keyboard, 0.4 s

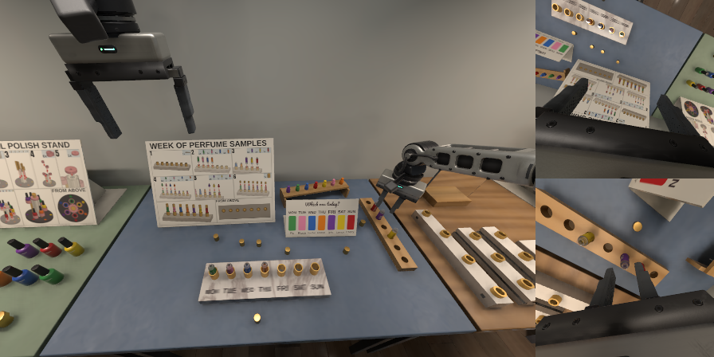R 401 461 402, 0 100 0, -74 0 67, 32. L -191 125 281, 0 100 0, -99 0 -16, 110. Base. Camera 548, 0 64 76, 100 0 0

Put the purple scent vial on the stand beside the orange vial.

R> f15
